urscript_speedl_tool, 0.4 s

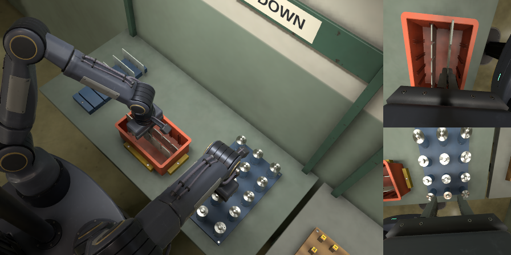R 87 957 330, 0 100 0, 72 0 -69, 50. L -118 1041 551, 0 100 0, -69 0 -72, 2. Base. Camera 1138, 2 87 49, 100 -3 0

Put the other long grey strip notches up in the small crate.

speedl(in_tool([0.000, 0.000, 0.000, 0.00, 0.00, 0.00]), a=5) # right
rq_move(139) # right
speedl(in_tool([-0.001, 0.001, 0.097, -0.01, 0.00, 0.00]), a=5) # left
rq_move(255) # left
set_base([0.000, 0.000, 0.000])
